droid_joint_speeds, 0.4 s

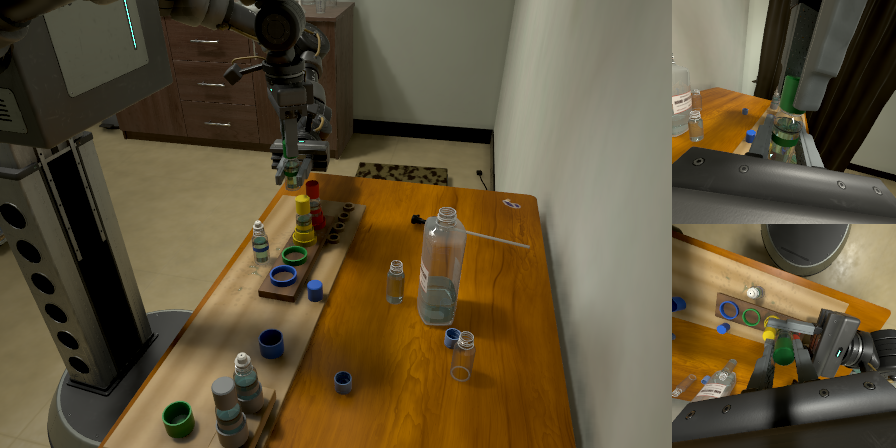R joints 110 -5 -106 96 -70 18 158, 455 34 214, 0 0 -100, -56 83 0, 26. L joints 55 42 -97 109 12 16 -126, 458 17 159, 17 -99 0, -99 -17 0, 28. Torso joints 706. Base. Camera 794 -728 590, -26 79 -55, 95 31 -2

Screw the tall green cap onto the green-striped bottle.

[0.00, 0.00, 0.00, 0.00, -0.01, 0.00, 0.01, 0.68, 0.00, 0.00, 0.00, 0.00, 0.00, 0.00, 0.00, 0.83, 0.000, 0.000, 0.000, 0.000]
